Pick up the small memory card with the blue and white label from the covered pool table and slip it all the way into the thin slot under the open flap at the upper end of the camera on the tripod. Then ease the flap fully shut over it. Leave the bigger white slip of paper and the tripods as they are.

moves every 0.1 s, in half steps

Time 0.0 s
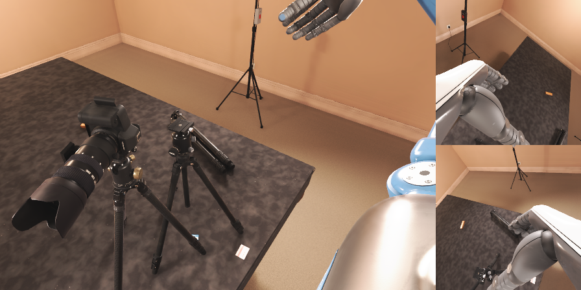C541 R546557442422562498529539587136t521485675i530648677m506649678r482650673l460647646e672580413 L372539331519556581592461505136t521515675i530352677m506351678r482350673l460353646e408576206

R503498494 L501498494
R503502494 L501502494
R502514496e493518507 L503514494e499516506
R502528496e491534509 L502528496e499532506
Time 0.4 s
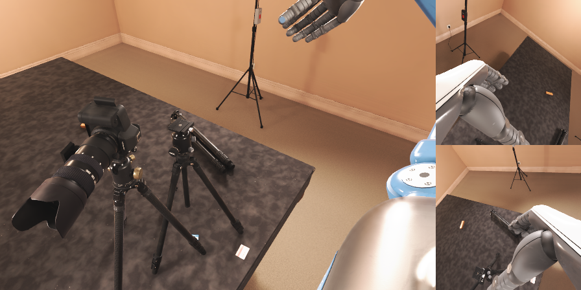C541 R547560441422562498529539587136t521484675i530648677m506649678r482650673l460647646e672581413 L372542331519556581592461505136t521515675i530352677m506351678r482350673l460353646e408577206

R502542496e495542506 L500540496e500542504
R500548496e502540498 L500546496e498546502
R502544496e500540502 L500544496e500546502
R503536494e493542507 L501536494e500540504
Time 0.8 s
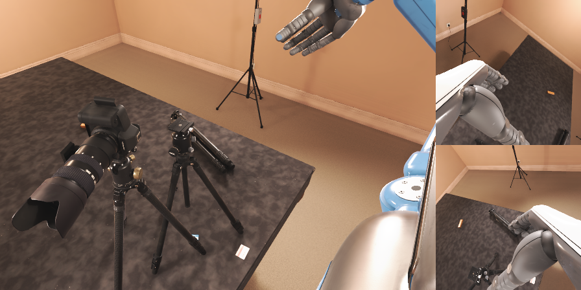C541 R546570442422562498529539587136t521484675i530648677m506649678r482650673l460647646e674590412 L372552332519556581592461505136t521515675i530352677m506351678r482350673l460353646e408587206

R503538494e491542507 L503538494e500540504
R503542494e493546507 L503542494e500544504
R502542496e491548509 L500542496e499546506
R502540496e489548511 L500538496e499544508
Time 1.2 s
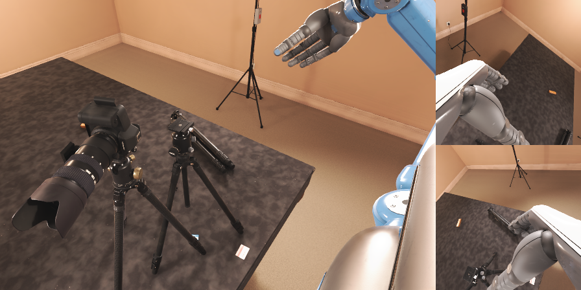C541 R547579441422562498529539587136t521484675i530648677m506649678r482650673l460647646e674599412 L372561331519556581592461505136t521515675i530352677m506351678r482350673l460353646e408596206

R502540496e491548509 L500540496e499544508
R502538496e489546511 L502538496e499544506
R502530496e484544514 L502530496e499538508
R502518496e484532514 L503516494e499524510
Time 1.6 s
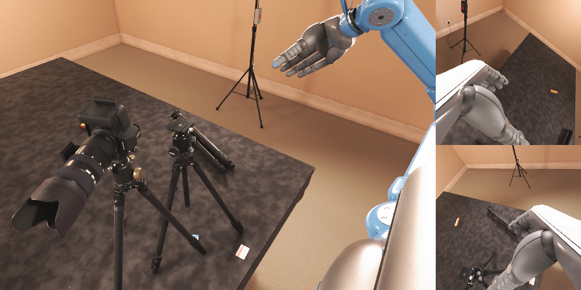C541 R547587442422562498529539587136t521484675i530648677m506649678r482650673l460647646e673608413 L372569331519556581592461505136t521515675i530352677m506351678r482350673l460353646e408605206

L501504494
hold
hold
hold
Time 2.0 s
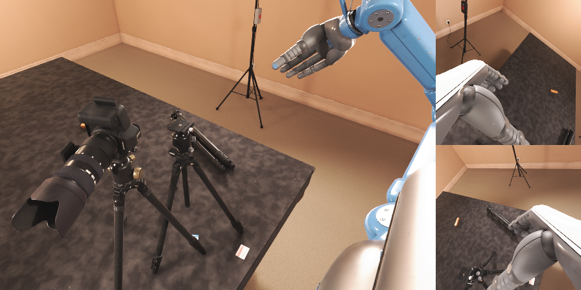C541 R547587442422562498529539587136t521484675i530648677m506649678r482650673l460647646e672610413 L372569331519556581592461505136t521515675i530352677m506351678r482350673l460353646e408606207

R501498494
Rt505503501i500503499
Rt543529503i502514494m500510499r500504499
Rt578572486i504535481m500526495r498517494l497505497
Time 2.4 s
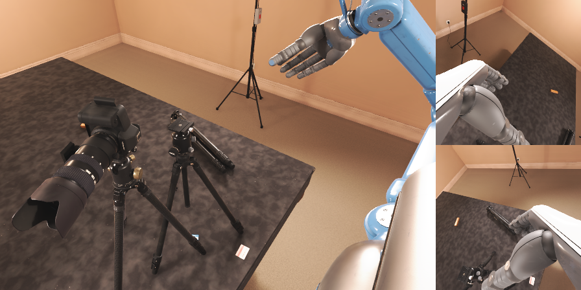C541 R546587441422562498529539587136t533491677i530652676m506651678r482650673l460647646e672610413 L372569331519556581592461505136t521515675i530352677m506351678r482350673l460353646e408606207

Rt578610458i506543472m500547484r496529488l491514490
Rt529624435i506538470m501554471r494540477l486522481
Rt480596443m501538476r495537473l487523478
Rt466553469m501519484r497524480l491516483
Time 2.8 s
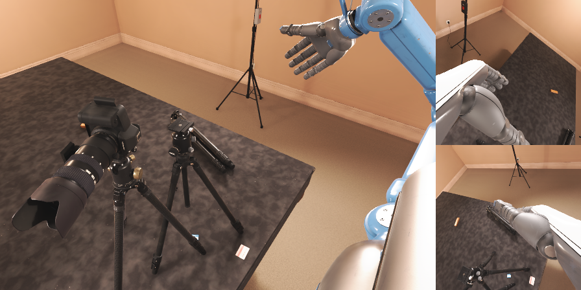C541 R547587441422562498529539587046t593637612i537696647m506714650r476698646l446668629e672610413 L372569331519556581592461505136t521515675i530352677m506351678r482350673l460353646e408606207

Rt484514493i501506494m500502498r499504496l496505495
Rt498494508i502496503m500468522r501486512l498502497
Rt492484518i504484513m500395527r504427531l503472518
Rt479477522i503467523m501351475r508368496l514412517
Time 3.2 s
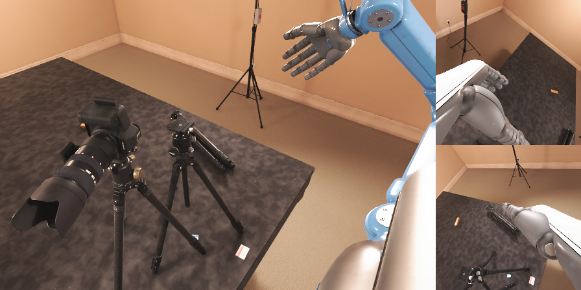C541 R546587441422562498529539587008t579634622i540683659m506643679r478655669l446655638e672610413 L372569331519556581592461505136t521515675i530352677m506351678r482350673l460353646e408606207

Rt464476517i503475516m501383422r509373438l523385473
Rt473482510i501484508m501447424r509430416l519417435
Rt485491502i501496501r503485442l513469439
Rt497496500i500500499m500500490l504500471
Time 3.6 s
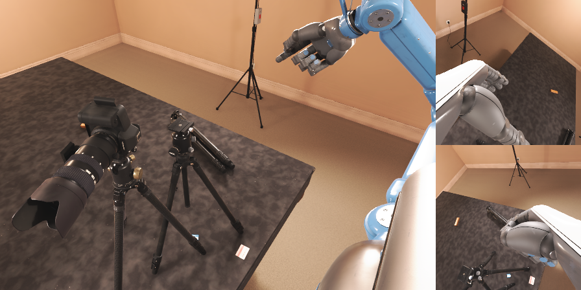C541 R547587441422562498529539587000t547613634i540654675m507555597r486553588l469552583e672610413 L372569331519556581592461505136t521515675i530352677m506351678r482350673l460353646e408606207

Rt500498501i500500499m500502493r500500493l501502492
R498504500502498500500t500498501i501504498l500501496
R491514505502492496500t500499500i501505497
R485524508501484492500i501506497m500500499
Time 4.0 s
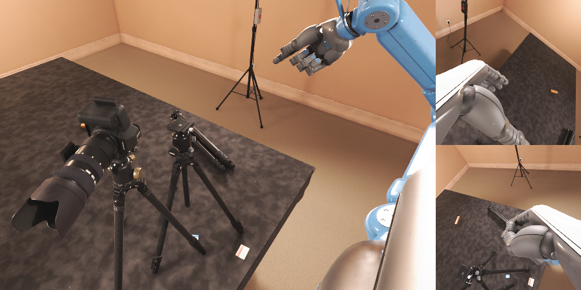C541 R546589442423563497527538588000t547611635i540651676m508558591r486553583l469553577e672610413 L372569331519556581592461505136t521515675i530352677m506351678r482350673l460353646e408606207

R478532514501478490500t499500499
R472540517503474490500
R466548519505472488500
R464554518505468488500
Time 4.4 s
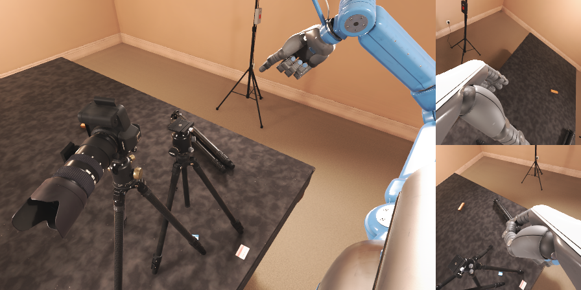C541 R539600446432571481510534593000t546611634i540651676m508557591r486553583l469553577e669613416 L372569331519556581592461505136t521515675i530352677m506351678r482350673l460353646e408606207

R464558518505466488500
R468560519507468489500
R468562519507468491500
R468562519507466493500
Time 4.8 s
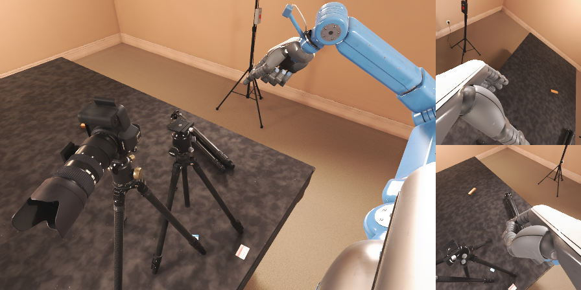C541 R531614451445577468488531594000t546611634i540651676m508557591r486553583l469553577e665616420 L372569331519556581592461505136t521515675i530352677m506351678r482350673l460353646e408606207

R470564517507466493500
R472566517509466495500
R472570517509466495500
R474570515508466497500
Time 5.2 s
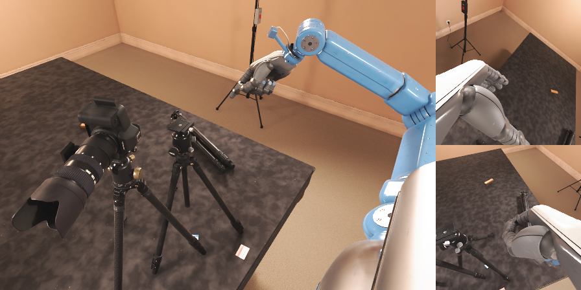C541 R526629455460581458464527589000t546611634i540651676m508557591r486553583l469553577e661619423 L372569331519556581592461505136t521515675i530352677m506351678r482350673l460353646e408606207

R474574513508466497500
R476574514508468497500
R476576514508468499500
R477576512510466501500
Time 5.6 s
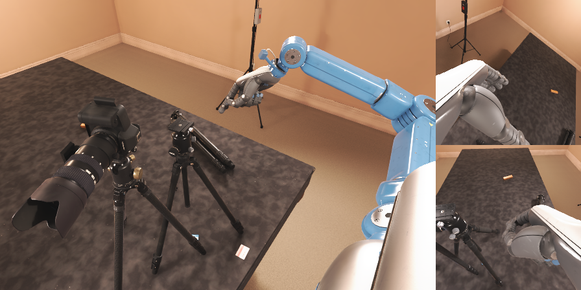C541 R521646459473585454442524578000t546611634i540651676m508557591r486553583l469553577e657624426 L372569331519556581592461505136t521515675i530352677m506351678r482350673l460353646e408606207

R479580512510466501500
R481580510510466501500
R483582510510466501500
R483582508510466503500
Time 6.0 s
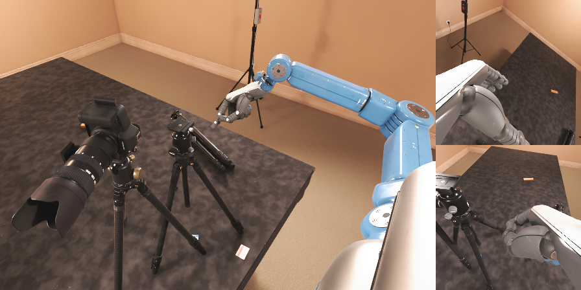C541 R517664462485588454423519560000t546611634i540651676m508557591r486553583l469553577e651631429 L372569331519556581592461505136t521515675i530352677m506351678r482350673l460353646e408606206

R483584508510466503500
R483586506510466503500
R483586504512466505500
R487586505512466505500
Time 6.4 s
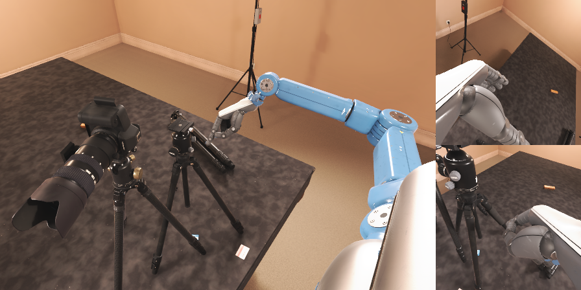C541 R513684464495591458409513538000t546611634i540651676m508557591r486553583l469553577e645640432 L372569331519556581592461505136t521515675i530352677m506351678r482350673l460353646e408606206

R489586505512466505500
R487588505511468507500
R488590503511468507500e463548506
R490588501511466507500
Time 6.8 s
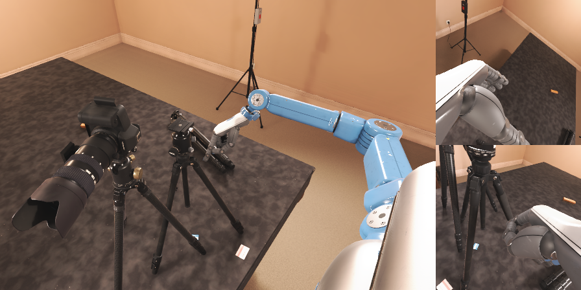C541 R511704467501594465401506514000t546611634i540651676m508557591r486553583l469553577e638650433 L372569331519556581592461505136t521515675i530352677m506351678r482350673l460353646e408606206

R490588501511466509500
R490590499511468509500
R490592497513468509500
R490590495513468509500
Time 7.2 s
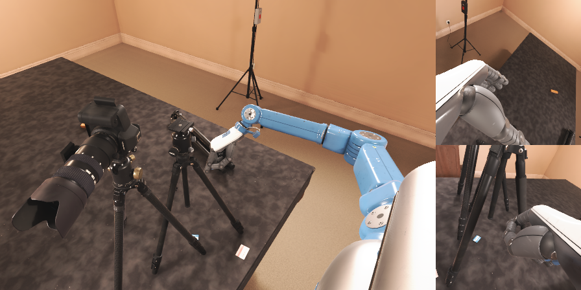C541 R508725468502596473401498488000t546611634i540651676m508557591r486553583l469553577e631661433 L372569331519556581592461505136t521515675i530352677m506351678r482350673l460353646e408606207

R491592493511468509500
R489592493511468509500
R487594489513466509500
R486592484513466511500e449552491
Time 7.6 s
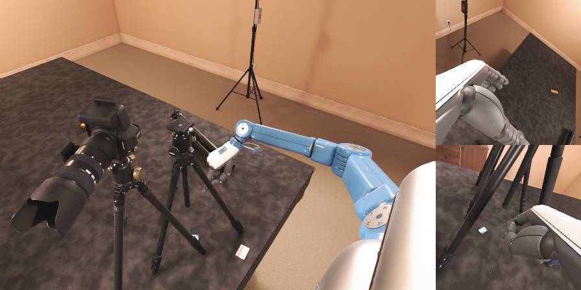C541 R505746467500598481407492463000t546611634i540651676m508557591r486553583l469553577e622674431 L372569331519556581592461505136t521515675i530352677m506351678r482350673l460353646e408606206

R482594482513468511500e447550488
R478594478513470511500e443554484
R477594469511470511500e442556482
R475590465509472511500e442552480
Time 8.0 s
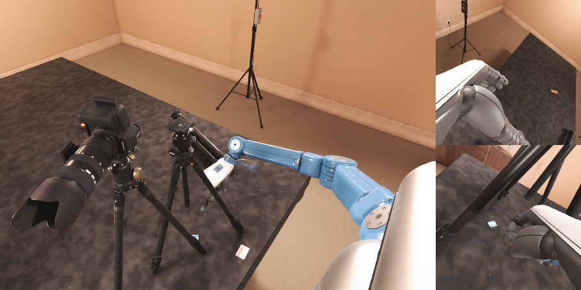C541 R501765463495599487418489444000t546611634i540651676m508557591r486553583l469553577e612685427 L372569331519556581592461505136t521515675i530352677m506351678r482350673l460353646e408606206

R472582465509476509500e442548480
R470570465507482507500e446540480
R473554467504490504500
R479540474502494504500
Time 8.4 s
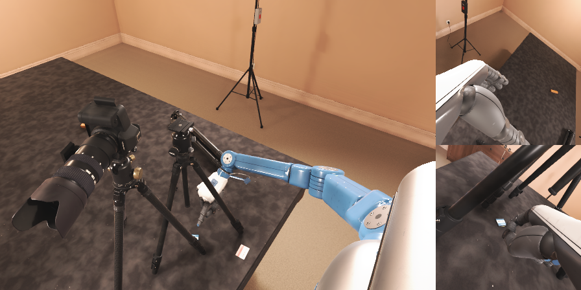C541 R493783456490599490428486432000t546611634i540651676m508557591r486553583l469553577e603693423 L372569331519556581592461505136t521515675i530352677m506351678r482350673l460353646e408606206

R484526480
R489514487
R495504493502500500500
hold
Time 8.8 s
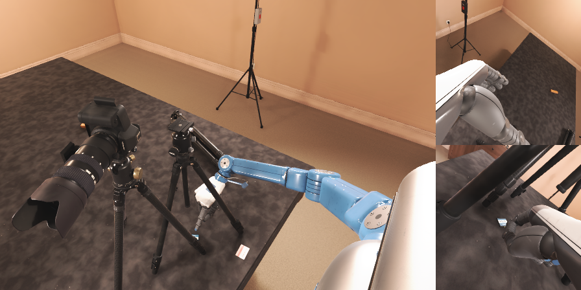C541 R491786454490599491428486432000t546611634i540651676m508557591r486553583l469553577e600696422 L372569331519556581592461505136t521515675i530352677m506351678r482350673l460353646e408606206

R502496498
hold
R500496496
R499498492
